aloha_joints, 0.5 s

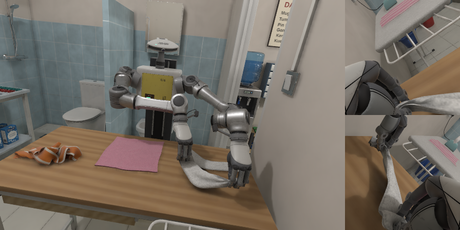R joints 85 5 -71 75 46 -77 71, 677 239 890, 0 0 -100, 95 31 0, 0, tips 19 49 131, 24 64 135, 6 61 134, -11 58 131. L joints 54 55 -36 81 51 -72 34, 796 421 890, 0 1 -100, -100 -9 0, 0, tips 18 -47 132, 24 -63 135, 7 -62 134, -12 -58 131. Torso joints 606. Base. Camera 1365 225 1322, -94 -7 -34, -11 99 10
[0.936, 0.953, -0.628, 1.416, 0.884, -1.261, 0.588, 0.00, 0.018, -0.047, 0.132, 0.024, -0.063, 0.135, 0.007, -0.062, 0.134, -0.012, -0.058, 0.131, 1.487, 0.081, -1.238, 1.302, 0.806, -1.346, 1.238, 0.00, 0.019, 0.049, 0.131, 0.024, 0.064, 0.135, 0.006, 0.061, 0.134, -0.011, 0.058, 0.131, 0.606, 0.000, 0.000, 0.000]

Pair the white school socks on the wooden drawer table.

[0.635, 1.173, -0.502, 1.887, 0.831, -1.367, 0.919, 0.00, 0.019, -0.060, 0.126, 0.023, -0.052, 0.131, 0.006, -0.058, 0.132, -0.012, -0.058, 0.131, 1.429, 0.132, -1.260, 1.618, 0.766, -1.419, 1.301, 0.00, 0.020, 0.062, 0.125, 0.023, 0.052, 0.131, 0.007, 0.057, 0.132, -0.011, 0.059, 0.131, 0.606, 0.000, 0.000, 0.000]
